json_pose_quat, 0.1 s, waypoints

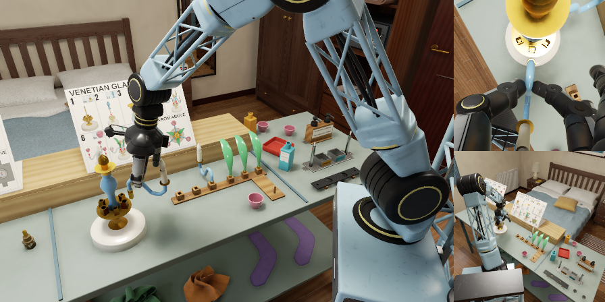R 721 -11 1075, 20 8 -98, 28 -96 -2, 5, tips 0 -16 175, 30 94 176, 0 12 177, -30 95 176. Base. Camera 283 652 1651, 22 -81 -54, -96 -27 1
{"arm": {"position": [0.721, -0.011, 1.075], "rotation": [0.026, -0.985, -0.138, -0.103], "gripper": 0.005, "thumb": [0.000, -0.016, 0.175], "index": [0.030, 0.094, 0.176], "middle": [0.000, 0.012, 0.177], "ring": [-0.030, 0.095, 0.176]}, "base": [0.000, 0.000, 0.000]}

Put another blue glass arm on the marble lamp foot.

{"arm": {"position": [0.720, -0.012, 1.074], "rotation": [0.027, -0.984, -0.140, -0.103], "gripper": 0.000, "thumb": [0.000, 0.002, 0.166], "middle": [0.000, -0.016, 0.162]}, "base": [0.000, 0.000, -0.001]}
